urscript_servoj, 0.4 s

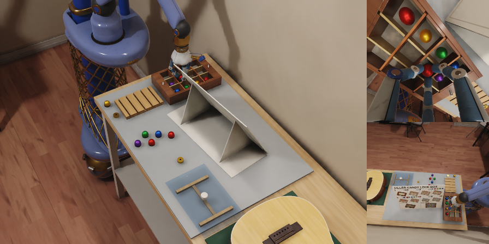R joints -29 30 -6 114 5 36 97, 446 168 75, 1 0 -100, 23 -97 1, 21, tips 0 -18 146, 16 9 146, -16 10 146. Torso joints 531. Base. Camera 1756 -648 1441, -57 36 -73, 53 85 0
servoj([-0.5000, 0.5230, -0.1054, 1.9859, 0.0793, 0.6331, 1.6852])
rq_move(218)
set_thumb([0.000, -0.018, 0.146])
set_index([0.016, 0.009, 0.146])
set_middle([-0.016, 0.010, 0.146])
set_torso([0.531])
set_base([0.000, 0.000, 0.0000])

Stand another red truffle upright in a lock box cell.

servoj([-0.5005, 0.5236, -0.1057, 1.9862, 0.0791, 0.6320, 1.6856])
rq_move(212)
set_thumb([0.000, -0.020, 0.146])
set_index([0.017, 0.009, 0.146])
set_middle([-0.017, 0.010, 0.146])
set_base([0.000, 0.000, -0.0002])
